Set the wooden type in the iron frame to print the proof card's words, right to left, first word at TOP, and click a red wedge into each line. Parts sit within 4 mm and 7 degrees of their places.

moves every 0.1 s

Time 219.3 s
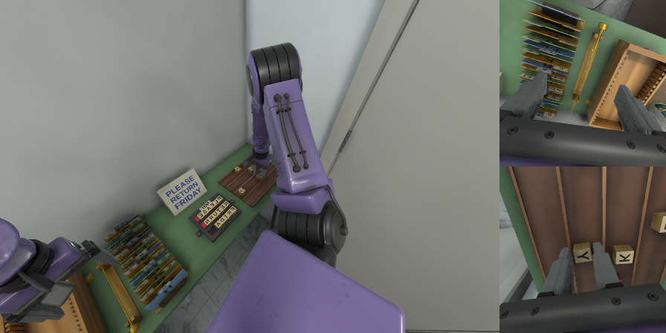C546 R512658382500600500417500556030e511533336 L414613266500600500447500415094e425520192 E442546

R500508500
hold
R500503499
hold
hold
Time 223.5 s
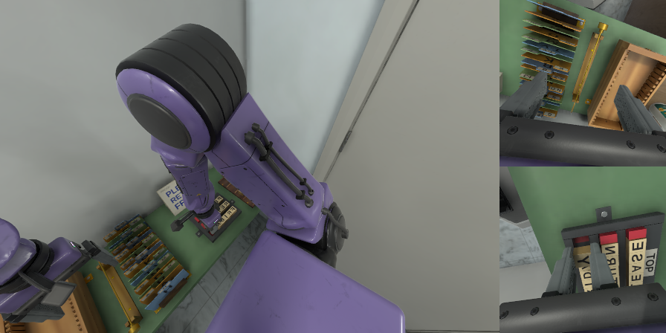C546 R465655316500600500423500564023e485523291 L414613266500600500447500415094e425520192 E442546

R501514501
R502512502
R503509503
R503507504
hold
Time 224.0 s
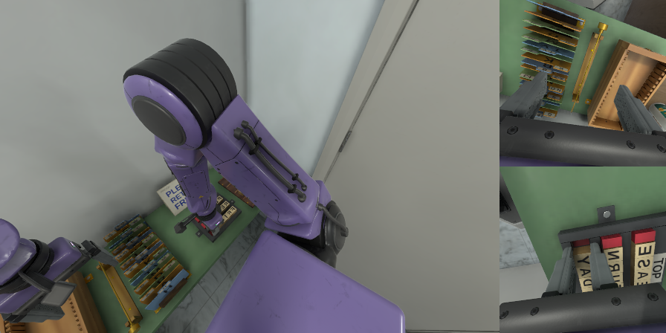C546 R466660316500600500423500564023e482526296 L414613266500600500447500415094e425520192 E442546

R501502502500500500510
R500501501500500500507
hold
hold
R500499500
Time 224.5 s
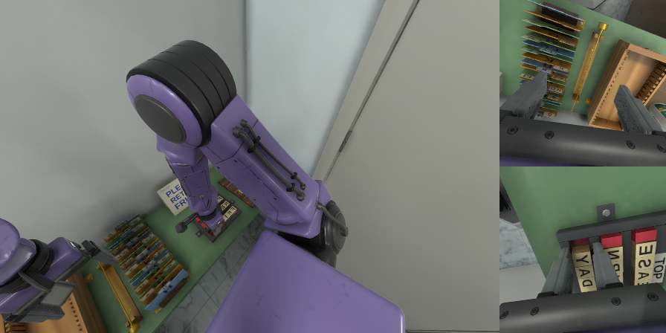C546 R466661317500600500423500564030e482526297 L414613266500600500447500415094e425520192 E442546

R500496500
R501491501
R504485506
R507481513500499500500
R515481526500497500500
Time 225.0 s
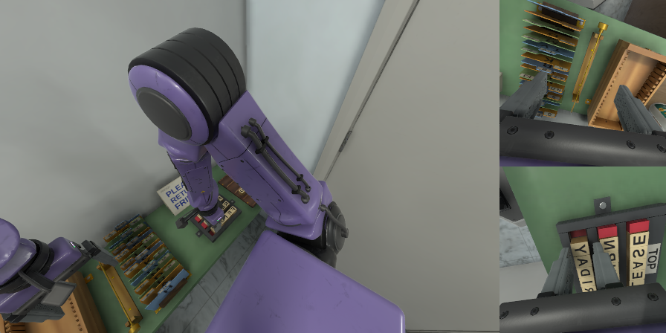C546 R468656319500600500423500564030e485523295 L414613266500600500447500415094e425520192 E442546

R522484539500495500500
R528489551500494500500
R532494558500493500500
R534497561500493500500
R535499562500493499500
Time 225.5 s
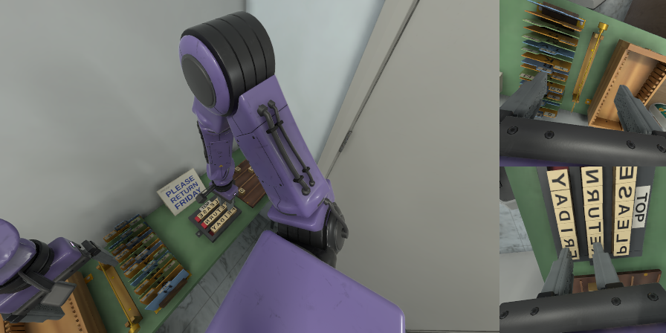C546 R479652340499600499418500557030e494521307 L414613266500600500447500415094e425520192 E442546

R535500562501493499500
R534500562501493499500
R535500562501493500500
R535500563501494500500
R535500563501494500500
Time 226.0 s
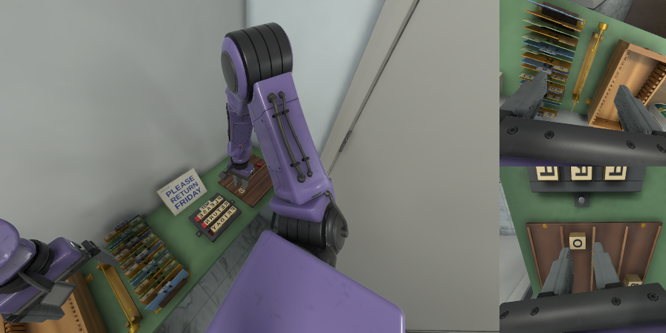C546 R491652362499600499413500549030e503524322 L414613266500600500447500415094e425520192 E442546

R535500563501493499500
R535500562501493499500
R534500561501493499500
R533502559501493500500
R531504555500494500500
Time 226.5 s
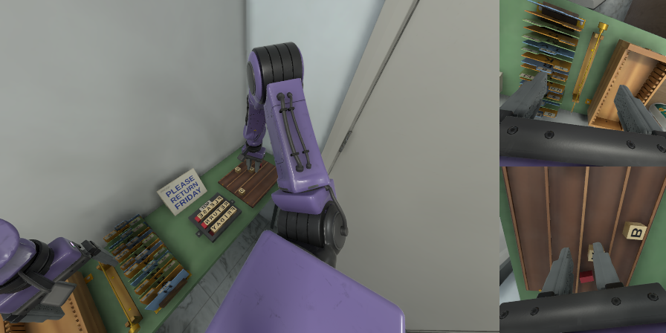C546 R506653389500600500408500540030e512532335 L414613266500600500447500415094e425520192 E442546

R525505544500495500500
R518505531
R509503517501498500500
hold
R501500502501499500500
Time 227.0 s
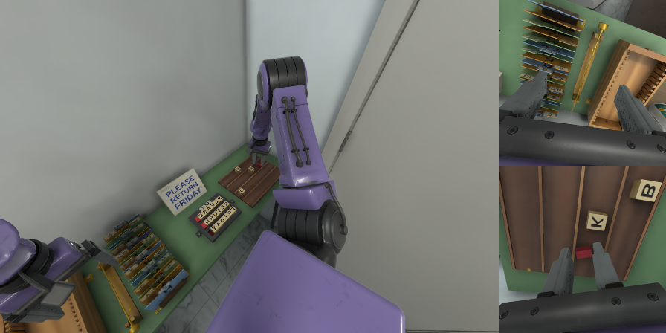C546 R512654399500600500407500536030e517538342 L414613266500600500447500415094e425520192 E442546

hold
hold
hold
R499505501
R499511502
R500515502
